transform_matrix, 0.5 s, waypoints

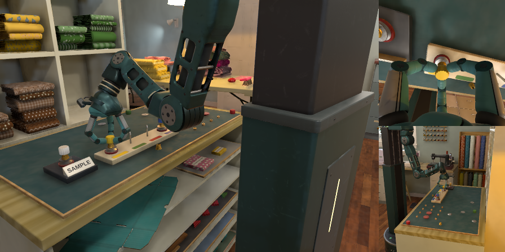R 439 84 841, 0 -1 -100, -5 -100 1, 24, tips 0 -19 136, 17 10 137, -18 10 136. Base. Camera -282 418 1145, 69 -65 -32, -68 -73 -1
matrix: 0.999 -0.054 -0.001 0.439 -0.054 -0.999 -0.006 0.084 -0.001 0.006 -1.000 0.841; gripper: 0.024; thumb: 0.000 -0.019 0.136; index: 0.017 0.010 0.137; middle: -0.018 0.010 0.136
base: 0.000 0.000 0.000

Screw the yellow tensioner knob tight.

matrix: 0.702 -0.712 -0.004 0.439 -0.712 -0.702 -0.003 0.084 -0.001 0.005 -1.000 0.840; gripper: 0.006; thumb: 0.000 -0.008 0.128; index: -0.001 -0.001 0.123; middle: 0.000 0.001 0.123
